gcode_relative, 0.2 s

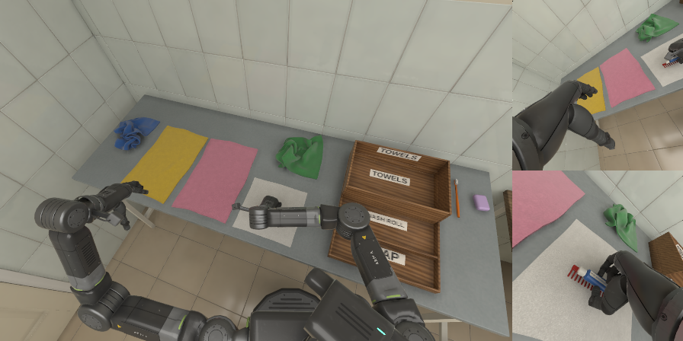R 483 111 18, 0 0 -100, 93 -37 0, 11, tips 17 29 107, 18 64 108, 6 46 63, -11 43 56, -22 42 51. L 361 502 352, 0 0 -100, -98 17 0, 96, tips 15 12 123, 21 -106 124, 4 -106 125, -13 -107 122, -28 -104 102. Base. Camera 67 81 1010, 53 7 -84, 1 -100 -7

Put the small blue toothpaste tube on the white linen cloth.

T1 G91 G1 X0.6 Y-0.3 Z-5.5 A0.0 B0.0 C0.0 S0.0
